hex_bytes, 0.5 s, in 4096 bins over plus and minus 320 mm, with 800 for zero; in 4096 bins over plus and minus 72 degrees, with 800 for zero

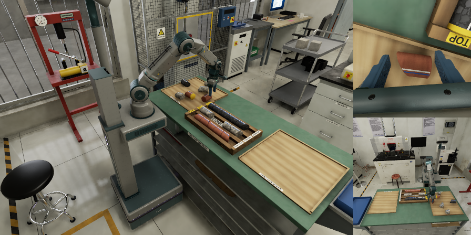R 259 790 1351, 1 100 0, -52 0 -85, 68. Base. Camera 886, -1 60 80, 100 1 0

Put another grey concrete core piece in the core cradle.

6035B5815805806643617800800800
